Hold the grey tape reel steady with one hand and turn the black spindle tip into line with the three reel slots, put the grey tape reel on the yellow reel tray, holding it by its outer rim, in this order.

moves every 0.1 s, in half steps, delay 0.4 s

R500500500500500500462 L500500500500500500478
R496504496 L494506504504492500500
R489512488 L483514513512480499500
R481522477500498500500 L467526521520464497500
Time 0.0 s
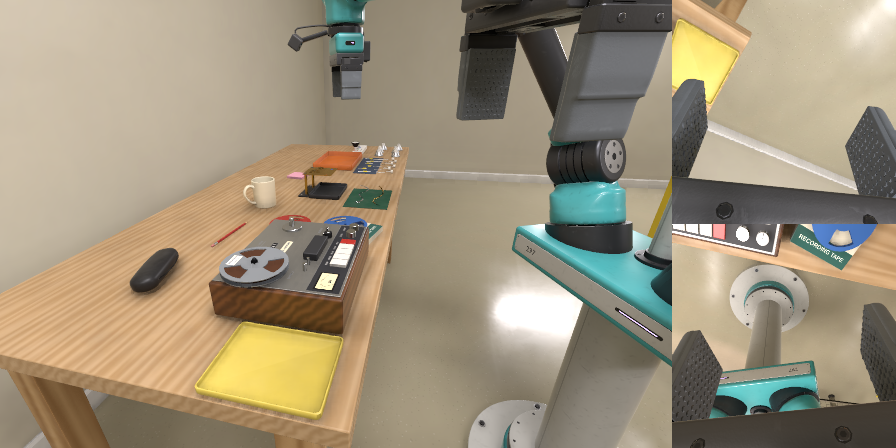C524 R504508436499600500485500599094 L530507307499600500516500401094

R475528469 L455536530528452495500
R468534463500498502500 L447544534532446491500
R466538459500496502500 L446544536532444489500
R466540455500496502500 L442546539531444487500
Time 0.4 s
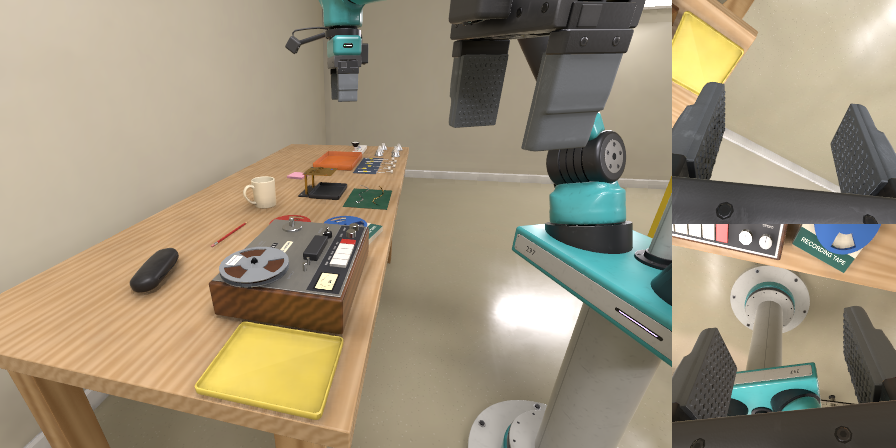C524 R502511434499600500484500599063 L526510310500600508530508405072

R466538455498498502500 L444544537529446487500
R464540456498498502500 L442544537529446483500
R464540458500496502500 L442544537531448481500
R464540458 L442546537531448479500
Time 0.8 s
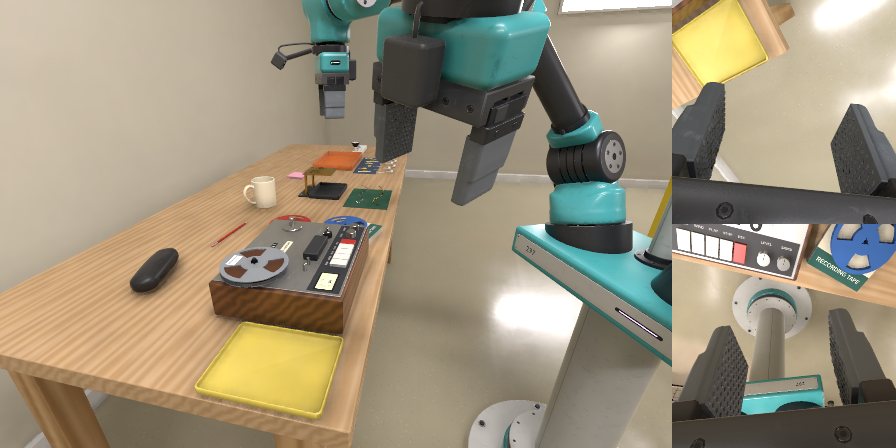C524 R495519425498600500482500598056 L514520318499595532567524430072

R466538457500498502500 L444544537531448479500
R464540456498498502500 L440544537533448475500
R464540458498496502500 L441542535533452473500
R462542458500496502500 L439546535533452473500
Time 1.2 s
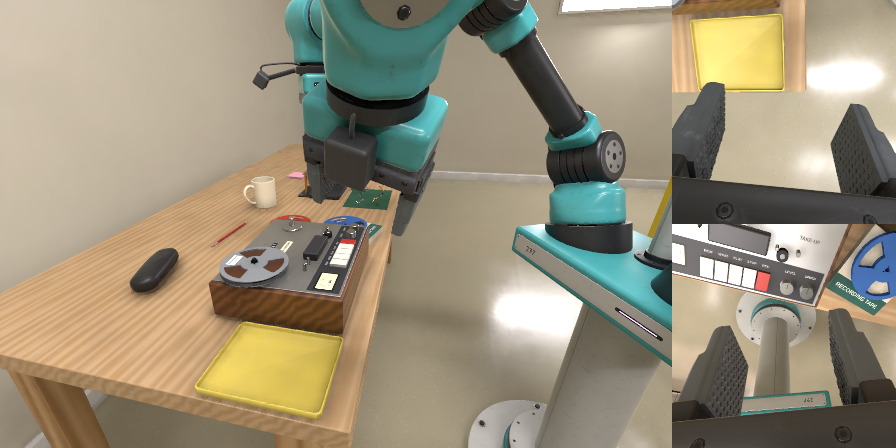C524 R487527415497600500480500598056 L502529326496586551592523468072

R464540458500498502500 L442544537533454471500
R464540456500498502500 L440544537535454468500
R464540456500496502500 L439544535535456466500
R466540455 L441542533535458466500
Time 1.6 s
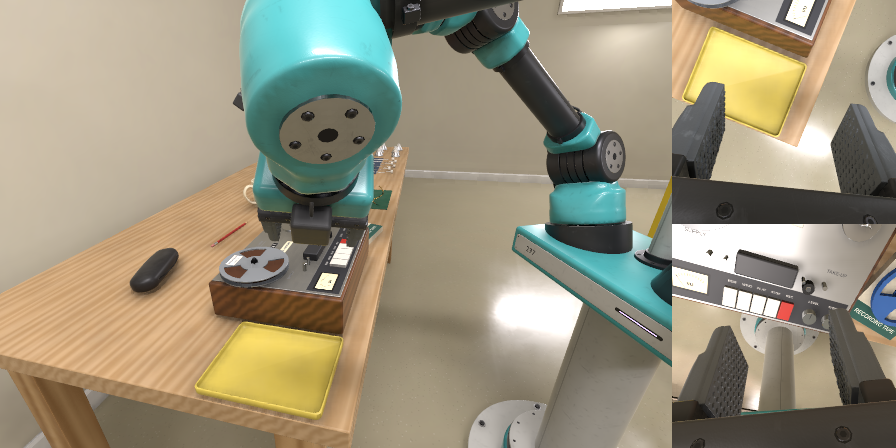C524 R479536406496600499477500597056 L488539334490572568599506509072

R466542457498498502500 L443544535535460466500
R466542459498498504500 L443544535536460464500
R468542463500498502500 L447544534538462464500
R475542467500498502500 L455544532538464462500
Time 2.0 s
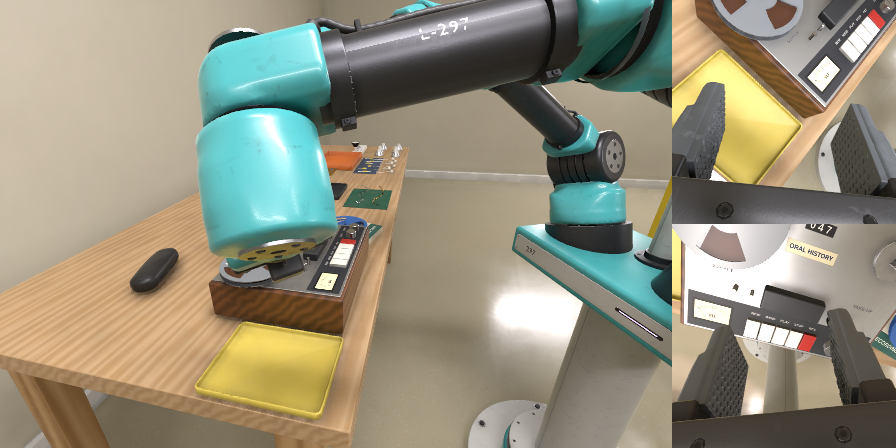C524 R471545396495600499475500597056 L475548342481557580589475538072

R481540473 L465540528538466462500
R485538479 L471540527540466462500
R489542482500498500500 L477542527542468460500
R493542486 L481542529538472464500
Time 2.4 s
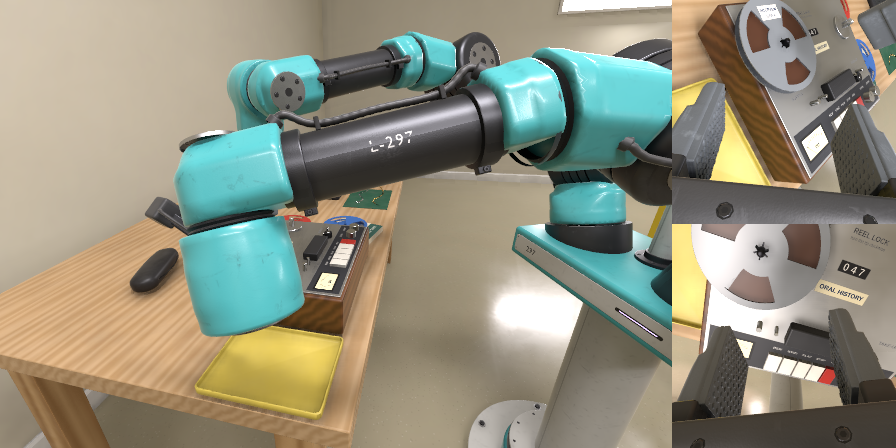C524 R464554388494600499474500597056 L464558350471540587564440548072

R495544488 L485544527533478471500
R498538492 L489538525525484477500
R498530496 L493532518515490485500
R500516498 L495518512508496494500
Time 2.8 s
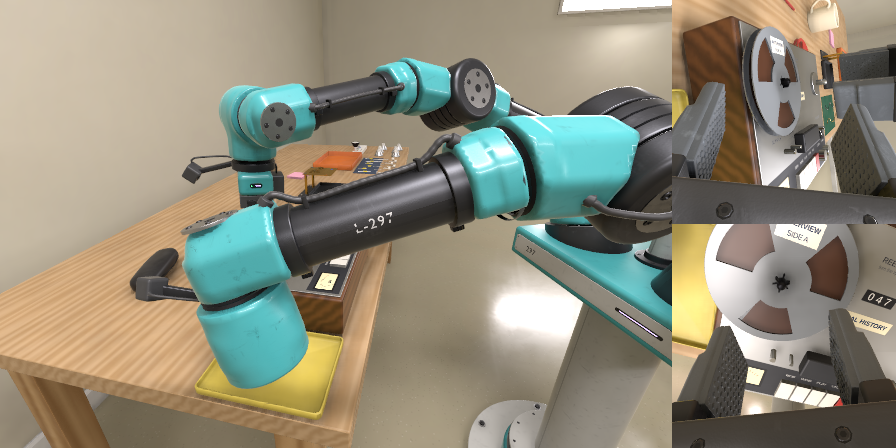C524 R462563384494600498473500596056 L458567356459523588531413537072

L498510504
R500500500
hold
R500500500500500500465 L500500500500500500492
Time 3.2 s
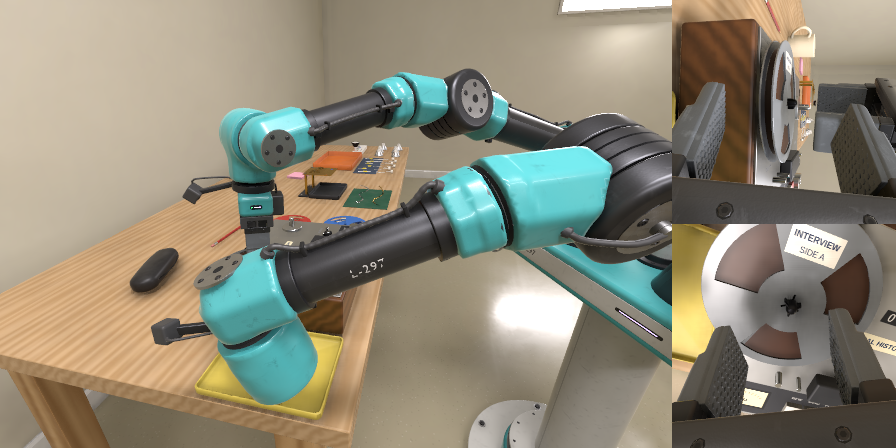C524 R461570382494600498473500596056 L456574360454516588517405527072

R498504502 L498502502506500498500
R494508504 L494504506512500493483
R490512506 L490508508517500487500
R488514507 L488508511519502485484
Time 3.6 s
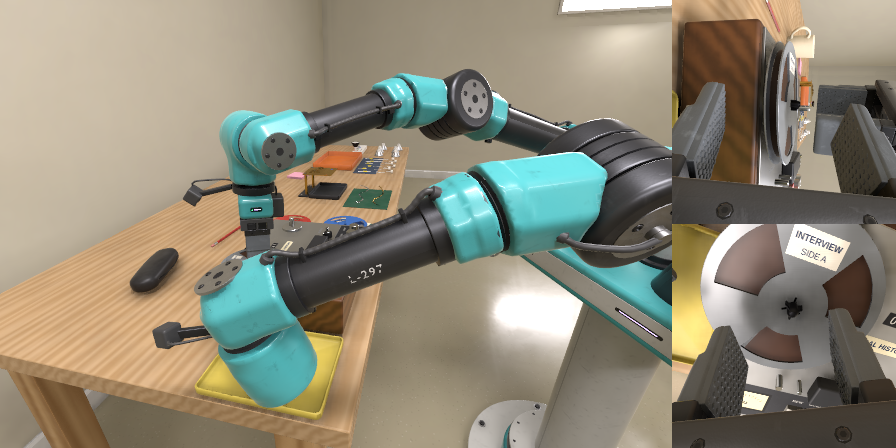C524 R461570382494600498473500596050 L456574360455516588517405526069

R490514506 L487512513521502485500
R494510504 L489508515521502487486
R498510502 L491508514518502489500
R500512500 L493506514512500493494
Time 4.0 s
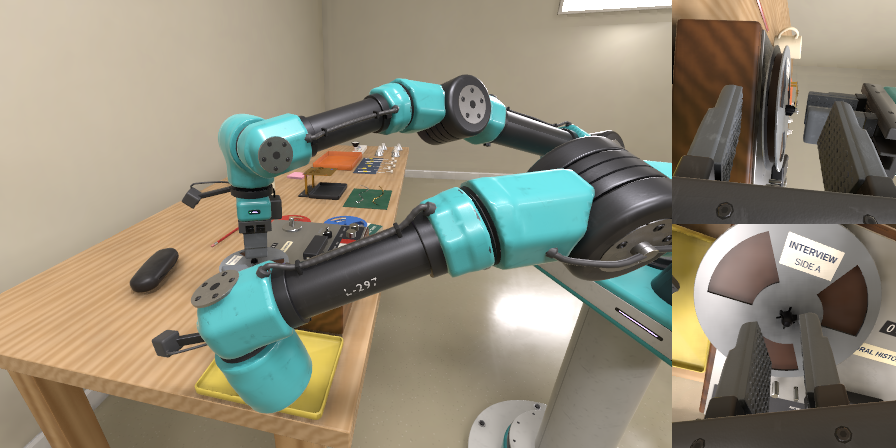C524 R460572384494600498473500596021 L455575362456509589509402515043

R500510500 L493504514508500496500
R500510500 L495502514504500498500
R500506500 L497504512
hold
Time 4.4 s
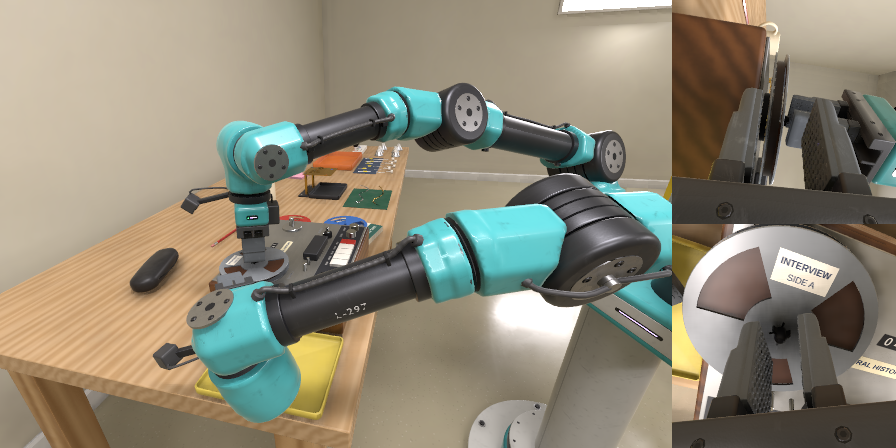C524 R459574384494600498473500596021 L452577365457501591501400502024

hold
R500500500500500500479 L500500498500500500476
hold
L500500500
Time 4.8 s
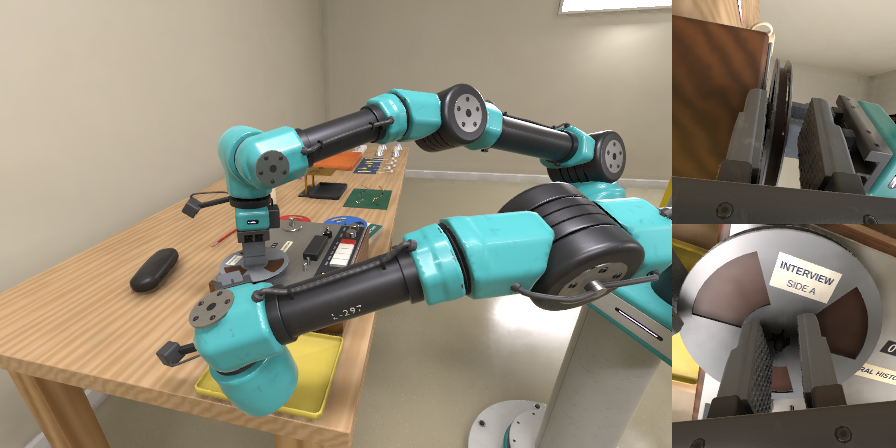C524 R459576384494600498473500596021 L452578368458500591500400500024

hold
hold
hold
hold
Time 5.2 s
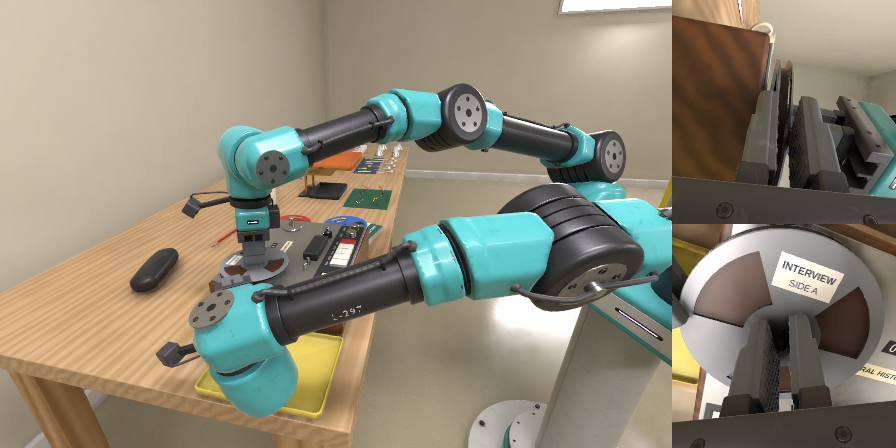C524 R459576384494600498473500596011 L452578367458500591500400500012

hold
R498500502500482500500
R498500502500466500500
R498500500500462500500
R498500500500462500500
R498500500500460500500
R498500502500460500500
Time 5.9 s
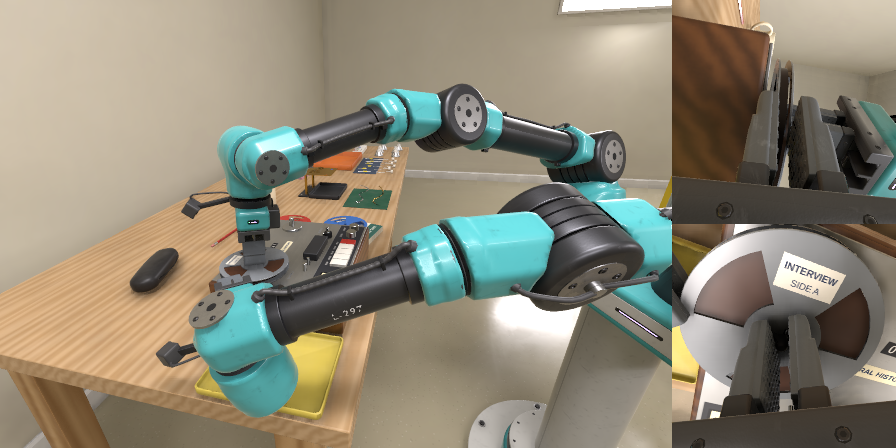C524 R459576384494600498464500593011 L452578367458500591500400500011

R498500502500462500500
R498500502498462500500
R498500500498460500500
R498500500500460500500
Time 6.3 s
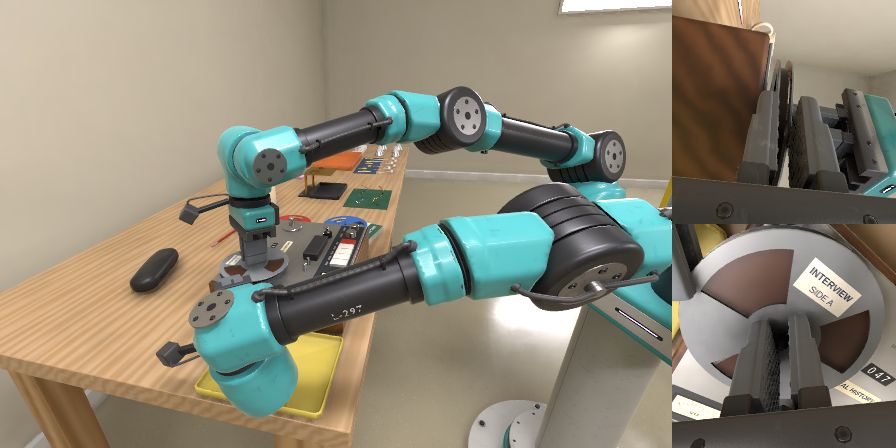C524 R459576384495600496439500579011 L452578367458500591500400500011

R498500500500462500500
R498500500500462500500
R498500500500460500500
R498500500500462500500
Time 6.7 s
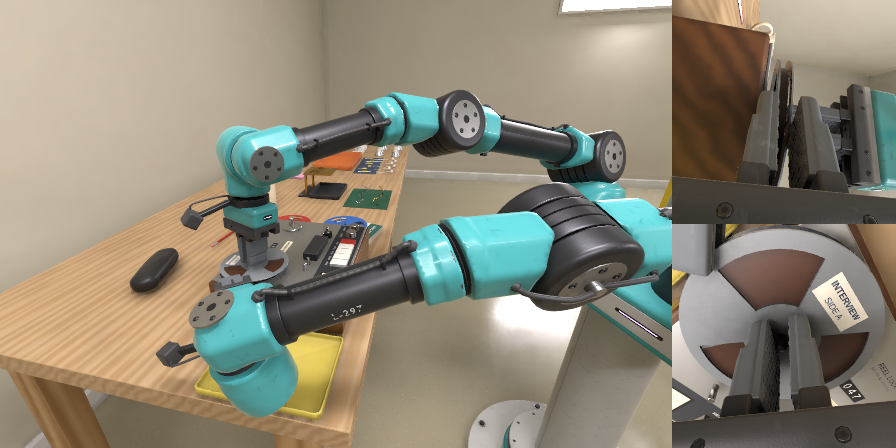C524 R459576384496600494419500558011 L452578367458500591500400500011

R500500500500476500500
R500500502498490502515
hold
R498500500500498500500
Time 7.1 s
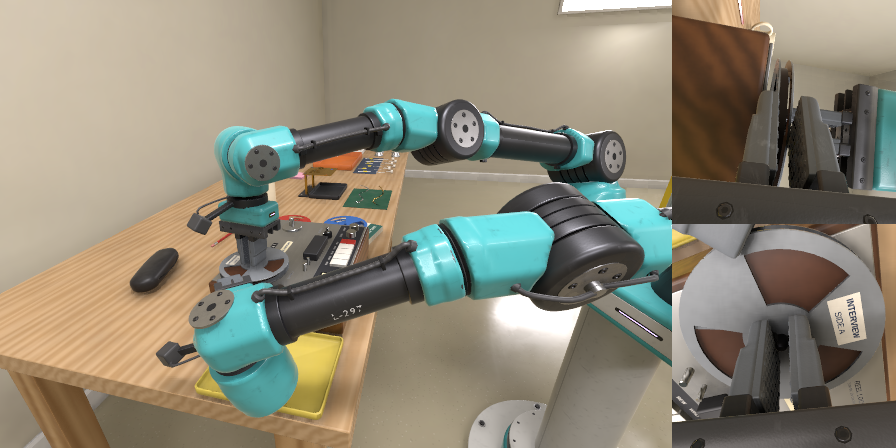C524 R459576384498600494405500532011 L452578367458500591500400500011

R500502498
R500498500500500500514
R500482500498500502500
R498470500498500506500
